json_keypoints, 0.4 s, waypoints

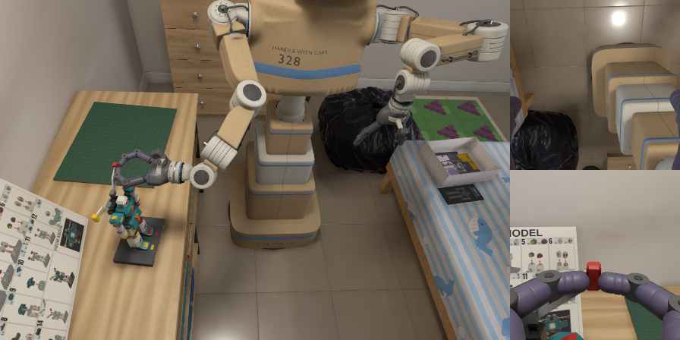R 481 -564 1073, -14 -99 0, -99 14 0, 6, tips 0 -13 130, 0 10 131. L 346 222 1026, 0 0 -100, 0 -100 0, 126, tips 0 75 146, 0 -74 147. Base. Camera 1043 -271 1784, -61 9 -79, 6 100 7
{"right": {"points": [497.8, -445.4, 1073.1, 494.3, -566.1, 1072.7, 468.3, -562.5, 1072.7], "thumb": [0.0, -12.7, 129.9], "index": [0.0, 10.1, 130.7]}, "left": {"points": [346.2, 221.7, 1145.9, 346.0, 148.6, 1025.9, 345.9, 294.7, 1025.8], "thumb": [0.0, 74.6, 146.0], "index": [0.0, -74.0, 146.6]}, "base": [0.0, 0.0, 0.000]}

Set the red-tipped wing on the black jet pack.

{"right": {"points": [498.1, -445.9, 1069.6, 491.1, -566.1, 1067.7, 471.3, -563.2, 1067.7], "thumb": [0.0, -7.2, 126.7], "index": [0.0, 1.8, 126.2]}, "left": {"points": [346.2, 221.3, 1146.0, 346.0, 148.1, 1026.0, 345.8, 294.2, 1025.9]}, "base": [-0.9, 0.2, 0.000]}
